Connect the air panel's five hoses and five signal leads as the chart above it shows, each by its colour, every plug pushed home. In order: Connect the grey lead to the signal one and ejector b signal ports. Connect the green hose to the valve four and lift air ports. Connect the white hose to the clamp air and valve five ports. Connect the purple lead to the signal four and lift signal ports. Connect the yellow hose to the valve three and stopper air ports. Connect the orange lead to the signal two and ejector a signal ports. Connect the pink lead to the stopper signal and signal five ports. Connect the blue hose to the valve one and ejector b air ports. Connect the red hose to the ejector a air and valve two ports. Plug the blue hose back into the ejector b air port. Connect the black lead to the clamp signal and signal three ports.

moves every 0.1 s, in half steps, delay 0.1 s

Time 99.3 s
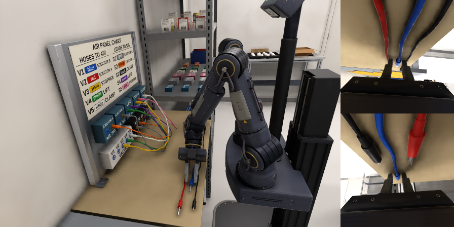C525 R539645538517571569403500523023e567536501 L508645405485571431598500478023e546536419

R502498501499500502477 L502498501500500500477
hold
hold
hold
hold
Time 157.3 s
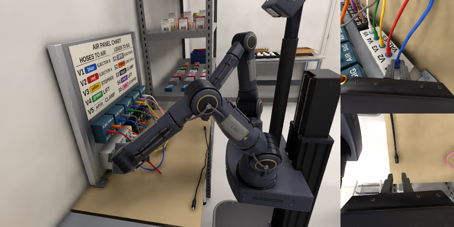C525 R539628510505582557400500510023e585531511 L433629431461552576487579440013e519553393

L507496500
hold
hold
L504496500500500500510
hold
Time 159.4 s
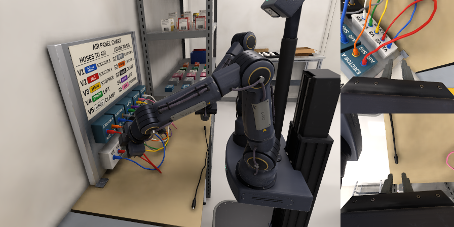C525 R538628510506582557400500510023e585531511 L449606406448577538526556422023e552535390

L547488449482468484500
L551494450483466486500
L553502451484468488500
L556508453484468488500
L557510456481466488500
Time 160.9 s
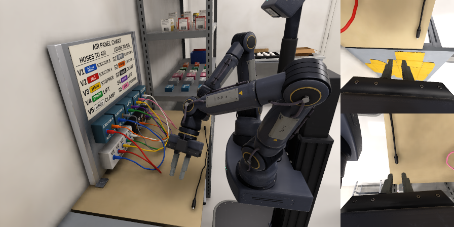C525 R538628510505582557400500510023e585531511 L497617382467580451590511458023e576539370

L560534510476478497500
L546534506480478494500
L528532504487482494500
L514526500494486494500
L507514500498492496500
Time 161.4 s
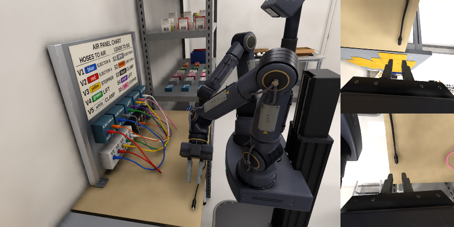C525 R538628510505582557400500510023e585531511 L510627384481571432597501474023e566534383

hold
hold
hold
R501516506506500499500 L500516493
R502532511511500498500 L497534486
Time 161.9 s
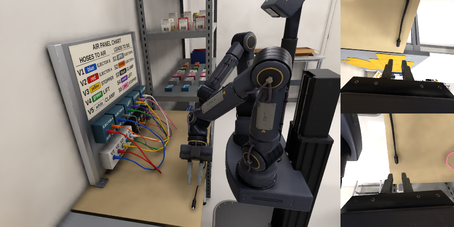C525 R538629510505582557400500510023e585531511 L510628384483571431597500476023e563533386

R502544511511500498500 L497546486500502500500
R505548508509500501500 L499548490
R504546505506500502500 L502546494
R503542502 L501542498
R502534501500500500500 L502534501
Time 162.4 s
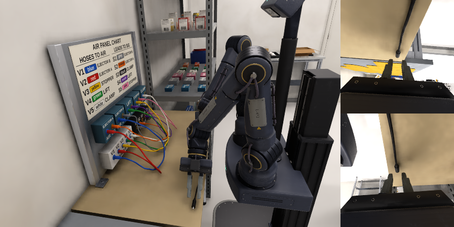C525 R539641512506577564400500510023e576533500 L509640381483571431597500476023e555533395

R502526501 L502526501
R502514501
L503502499
hold
hold
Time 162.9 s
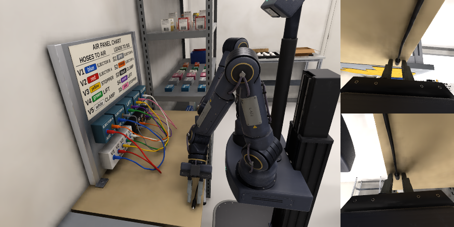C525 R539645512506577564401500510023e571535495 L509645381483571432597500475023e549534401

R503500499500500500477 L502500501500500500477
hold
L502498501
R502498501
hold
hold
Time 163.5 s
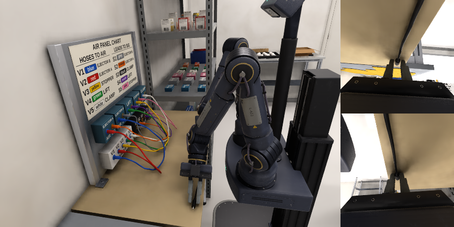C525 R539645512507577564400500510011e571535495 L509645381483571432597500476012e549534401

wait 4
R501500498
hold
hold
hold
R502474501500498500500 L502474501500502500500
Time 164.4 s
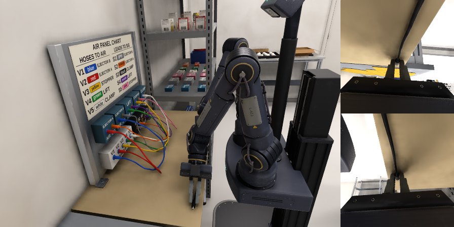C525 R538646512507577564401500510011e571535495 L509645381483571432597500475011e549534401

R501448503500494500500 L502448508500506500500
R492432512497484501500 L504434535502518504500
R480432520497472501500 L503436566503528507500
R472436529497470501500 L502442589503532507500
R469442534497470501500 L502450601504532505500
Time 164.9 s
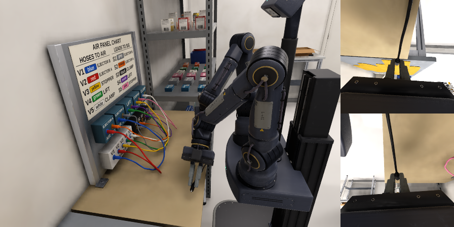C525 R535631515497578563400500495011e582531507 L509632390470571437592503461011e562533389

R466450535498472499500 L502458605505530503500
R465452537498474499500 L503462611505528503500
R465454537497474501500 L502464608505528503500
R464454538496474500500 L503464611505530503500
R465454537498472499500 L503464611505530503500
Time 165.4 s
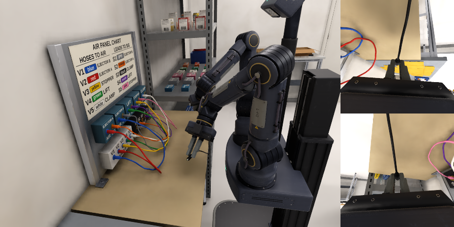C525 R526618524482580557404500471011e594532523 L510621418452572450578509438011e564533390

R464454538498472499500 L501466610505532503500
R464456538497472501500 L499466609507532504500
R462456537499472502500 L498466610507532504500e504494538
R463458536500474500500 L497468609506530502500
R463458536500474500500 L496468611506530502500
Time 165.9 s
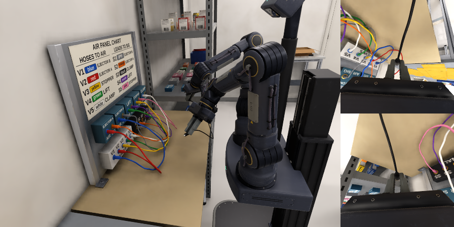C525 R516607535469581550415500447011e602534533 L510612448439573469557514419011e563531399

R462460533500474500500 L496470611507532504500
R464462534502474501500 L493470612507532504500
R462464530502474501500 L490474610507530504500
R461466527502474501500 L484478611508530503500
R457470523502472501500 L478482609508532503500
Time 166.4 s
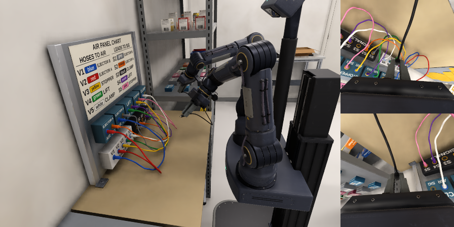C525 R505597544458581541430500428011e605535535 L507604478431572491532520407011e562531411

R452472519501472503500 L470488607508532503500
R443474511502472504500 L456502602507532504500
R437478502502472504500 L441516593507532504500
R431486489502474504500 L426530571508528503500
R430494479502476504500 L417542549506526502500
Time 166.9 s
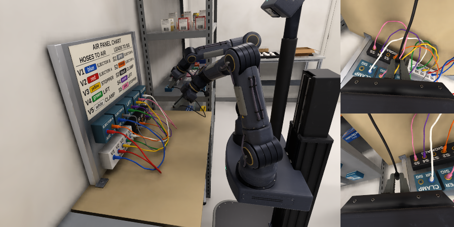C525 R490591548448580530450500413011e600534532 L496605506431570515504525403011e556534425

R433500471502478504500 L411552531505522503500
R436506471501480506500 L411556521505520503500
R439510473501480506500 L413556513505516503500
R441514477501482506500 L411556510504514500500
R450514485501486503500 L423548510504512500500
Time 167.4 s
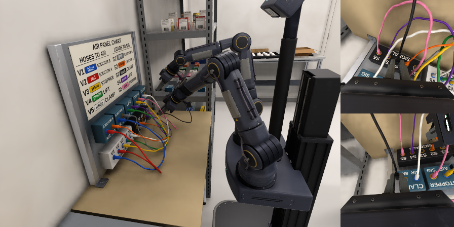C525 R472592542440578520468500405011e586533525 L473619514433568530487529405011e544540434

R459514490501486503500 L431542511503510502500
R470512495501490503500 L450530508502508501500
R479508499499492502500 L465520506503506499500
R489504498 L482510503
L494502498500502500500
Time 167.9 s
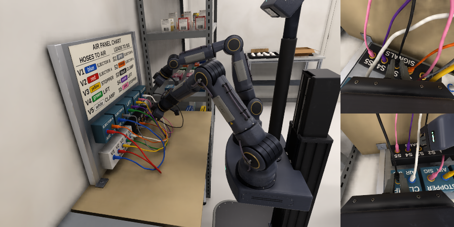C525 R463596540437577514478500402011e576534524 L458628517436567537479531407011e532548439

hold
L501498498
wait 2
R502498497
L500500496
R502498497
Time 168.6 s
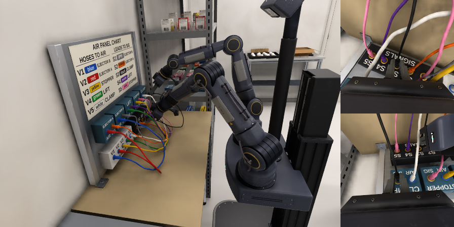C525 R463596540437577514478499402011e576535524 L458628517436567537479531407011e532548439

hold
hold
R493496500 L493498500
R482496503503500499500 L482496503
R476498504 L475498503500498500500
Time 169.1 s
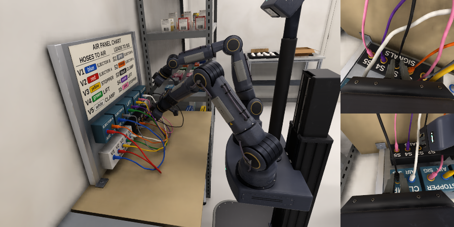C525 R461596541437577514478500402011e574535524 L456628518436567537479531407011e530549439

R477498502 L476498504
R479496503 L476496504
R475496503 L472496503
R477496502 L475496503
R485496502
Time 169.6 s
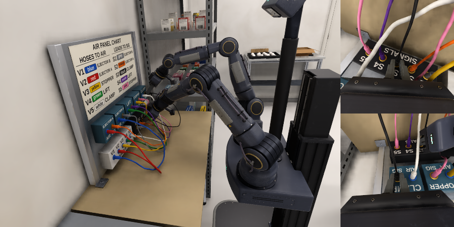C525 R457596541439578514478501403011e569537523 L452628518437569536480531407011e526552439

R487496501 L485496502502500504500
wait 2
R496498500 L496498500
R504498498 L504498498
R505498496 L507498497
hold
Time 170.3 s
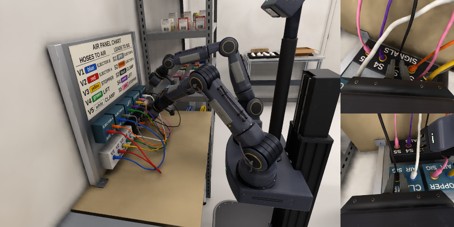C525 R457596541438577514478501402011e570536523 L452628518436568537479531407011e528551439

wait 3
R505496496
R506496494
hold
hold
R508496495498500499512 L504498498500500500512
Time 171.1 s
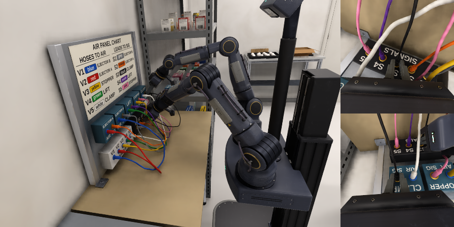C525 R457596541437576515478501403011e571536523 L452628518436567537479531407011e529551439

hold
hold
hold
L504498498
hold
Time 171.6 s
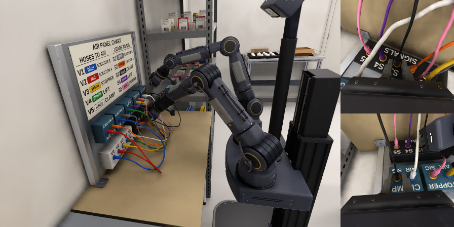C525 R458595541438577514478500403023e572536523 L453628518436567537479531407023e529551439

hold
hold
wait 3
R498498499
hold
hold
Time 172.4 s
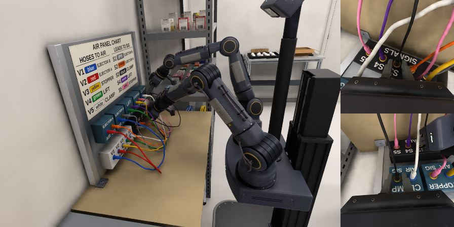C525 R458596541438577514478500403023e571536523 L453628518436567537479531407023e529551439

hold
R509490496 L519480489
R518480495 L536462480
R525470494 L554444478498500499500
R528470497 L563440483497500498500
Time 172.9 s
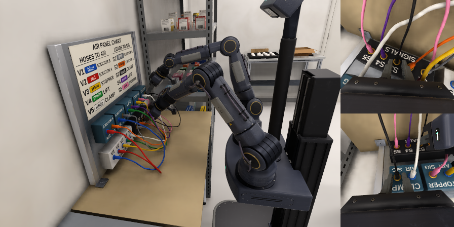C525 R459594541438577514478500403023e573535524 L456624516436567537479531407023e531548437

R528468501 L569438489495502497500
R528470508501500498500 L570440495492502497500
R526470514499500497500 L569438496490502496500
R527472517499500497500 L565434499490502496500
R528472520499500497500 L555428495489500495500
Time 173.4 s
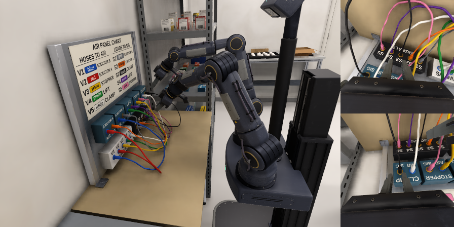C525 R466586543438577514478500402023e580534526 L474608514438570534478526406023e541539427

R528472523499500497500 L550424492487500494500
R528474523499500494500 L541422484485502493500
R529474518 L532420475484502495500e506494483
R531472510500500496500 L517426459484502495500
R535472505500500496500 L503436440486500496500
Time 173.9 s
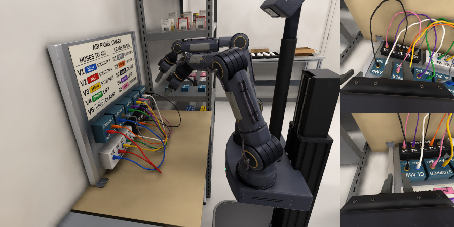C525 R473579549441580513478500402023e585534528 L486588511441577526478516404023e546536422

R534474495499500494500 L489450424488500497500
R532478483 L480464416489500498500
R527484469499500497500 L470476412489500498500
R521492464 L469482414491500499500
R516496463 L471486420493500500500
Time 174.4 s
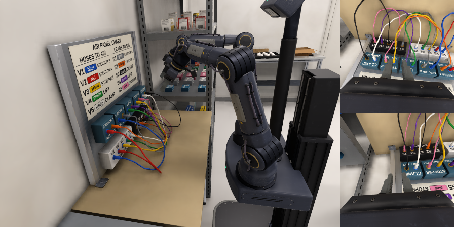C525 R481574546444582513478500402023e592533530 L482576491444581517478505403023e548534410

R513498465 L474486426494498498500
R509498470 L478488441496498500500
R507498478 L485492457497500501500
R504498486 L493496477497500501500
hold
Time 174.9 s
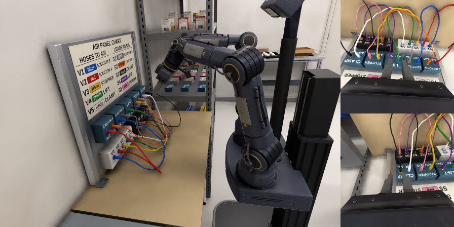C525 R484573538444582513478500402023e595533530 L475574474444582513478501402023e550534401

L501498498
hold
hold
L503498499
hold
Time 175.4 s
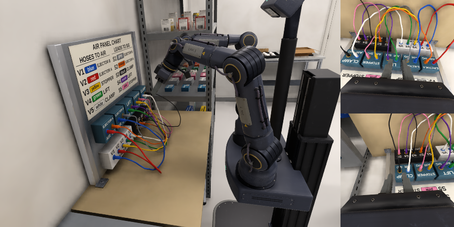C525 R484573538444582513478500402023e595533530 L475573473444582513478500402023e550534401

hold
hold
hold
hold
hold
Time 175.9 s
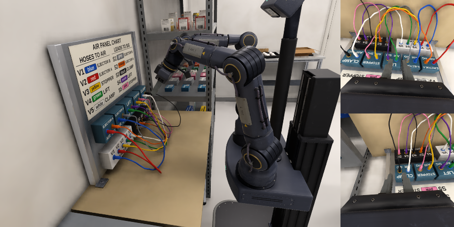C525 R484573538444582513478500402023e595533530 L475573473444582513478500402023e550534401

hold
hold
hold
hold
hold
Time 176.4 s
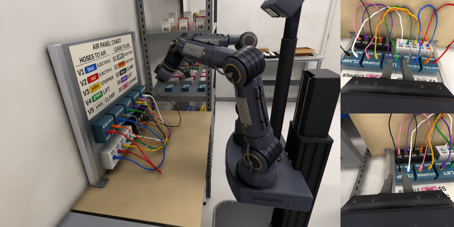C525 R484573538444582513478500402023e595533530 L475573473444582513478500402023e550534401

done
